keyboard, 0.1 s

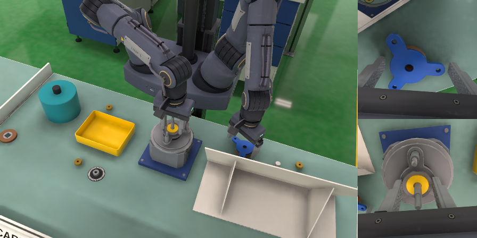R 15 774 661, 0 100 0, -93 0 36, 47. L 259 890 689, 0 100 0, -63 0 77, 102. Base. Camera 916, 3 74 67, 100 -4 0

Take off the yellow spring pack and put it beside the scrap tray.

R> r12 x9 L> r4
